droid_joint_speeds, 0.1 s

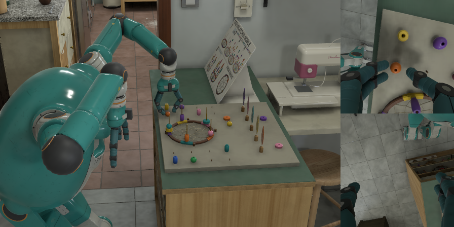R joints 123 98 -50 142 136 -101 -10, 262 -238 1055, 0 0 -100, 0 100 0, 126, tips 0 -75 146, 12 74 147, -12 74 147. L joints 141 112 -121 135 -84 77 64, 351 354 879, 1 -1 -100, 95 31 0, 30, tips 0 24 145, 12 -22 147, -12 -23 147. Torso joints 392. Base. Camera 531 -1449 1826, -8 88 -47, 100 9 -1

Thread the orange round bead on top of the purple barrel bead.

[0.00, 0.00, 0.00, 0.00, 0.00, 0.00, 0.00, 0.00, 0.000, 0.000, 0.000, 0.000, 0.000, 0.000, 0.000, 0.000, 0.000, -0.10, -0.04, -0.05, 0.00, -0.09, -0.13, 0.03, 0.84, 0.000, -0.010, 0.000, 0.000, 0.017, 0.000, 0.000, 0.015, 0.000, 0.000, 0.000, 0.000, 0.00]
